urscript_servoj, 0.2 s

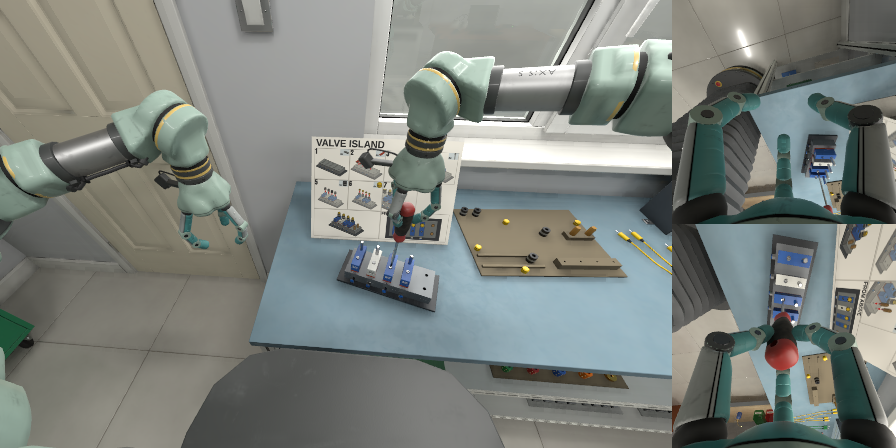R joints 113 25 -109 97 -98 94 -103, 499 -100 1023, -1 1 -100, 79 -62 -1, 25, tips 0 -22 146, 17 9 145, -19 9 146. L joints 88 54 -80 111 -130 122 32, 458 278 980, 0 1 -100, 96 27 0, 62, tips 0 39 147, 34 -19 146, -34 -20 146. Torso joints 358. Base. Head 5 46. Camera 107 8 1393, 69 6 -72, 8 -100 0
servoj([1.9639, 0.4373, -1.9015, 1.6933, -1.7149, 1.6378, -1.8057]) # right
rq_move(210) # right
set_thumb([0.000, -0.022, 0.146]) # right
set_index([0.017, 0.009, 0.145]) # right
set_middle([-0.019, 0.009, 0.146]) # right
servoj([1.5396, 0.9349, -1.4037, 1.9449, -2.2721, 2.1226, 0.5500]) # left
rq_move(144) # left
set_thumb([0.000, 0.039, 0.147]) # left
set_index([0.034, -0.019, 0.146]) # left
set_middle([-0.034, -0.020, 0.146]) # left
set_torso([0.358])
set_base([0.000, 0.000, 0.0000])
set_head([0.0815, 0.7981])

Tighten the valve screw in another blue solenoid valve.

servoj([1.9698, 0.4286, -1.9129, 1.6858, -1.7021, 1.6324, -2.0861]) # right
rq_move(236) # right
set_thumb([-0.002, 0.000, 0.134]) # right
set_index([0.005, 0.000, 0.139]) # right
set_middle([0.002, -0.012, 0.130]) # right
rq_move(143) # left
set_base([0.000, 0.000, -0.0001])
